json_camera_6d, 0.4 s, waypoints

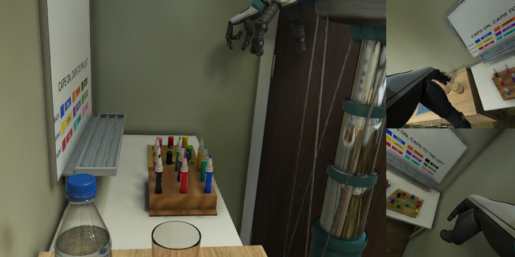R 155 -289 1262, -7 95 31, -97 -13 20, 15, tips 15 26 124, 16 67 125, 6 43 73. L 165 -153 684, -6 95 30, 85 -11 51, 96, tips 15 12 123, 21 -106 124, 4 -106 125. Base. Camera 466, 6 -95 -30
{"right": {"position": [0.155, -0.289, 1.262], "rotation": [-0.225, 0.284, -0.932, -0.972, -0.130, 0.196], "gripper": 0.015, "thumb": [0.015, 0.026, 0.124], "index": [0.016, 0.067, 0.125], "middle": [0.006, 0.043, 0.073]}, "left": {"position": [0.165, -0.153, 0.684], "rotation": [-0.521, -0.288, 0.804, 0.851, -0.107, 0.513], "gripper": 0.096, "thumb": [0.015, 0.012, 0.123], "index": [0.021, -0.106, 0.124], "middle": [0.004, -0.106, 0.125]}, "base": [0.000, 0.000, 0.000]}

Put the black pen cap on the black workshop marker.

{"right": {"position": [0.155, -0.288, 1.262], "rotation": [-0.224, 0.285, -0.932, -0.973, -0.129, 0.194], "gripper": 0.021, "thumb": [0.015, 0.021, 0.125], "index": [0.015, 0.073, 0.126], "middle": [0.006, 0.043, 0.074]}, "left": {"position": [0.164, -0.153, 0.685], "rotation": [-0.520, -0.287, 0.804, 0.852, -0.107, 0.513], "gripper": 0.096, "thumb": [0.015, 0.012, 0.123], "index": [0.021, -0.106, 0.124], "middle": [0.004, -0.106, 0.125]}, "base": [0.015, 0.008, 0.027]}
